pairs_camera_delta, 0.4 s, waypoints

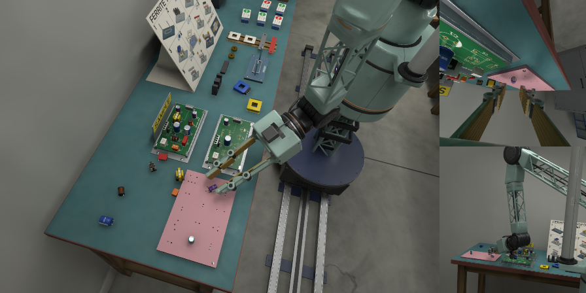R -1 95 798, -80 59 8, 51 74 -44, 42. Base. Camera 772, 7 -55 -84

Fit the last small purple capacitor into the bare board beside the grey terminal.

position x=-2 y=+8 z=+13 rotation rx=-0.1 ry=-0.1 rz=+0.1 grip=-16 | base forward=+0 left=+0 turn_left=+0.0
